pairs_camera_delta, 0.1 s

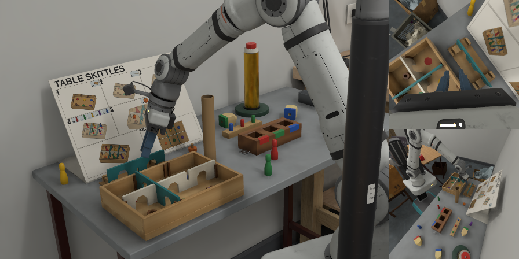R -127 54 1299, -32 90 31, -14 -37 92, 22. Camera 641, -5 -92 -38

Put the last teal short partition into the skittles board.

position x=-9 y=-10 z=+28 rotation rx=-0.3 ry=-14.2 rz=-5.6
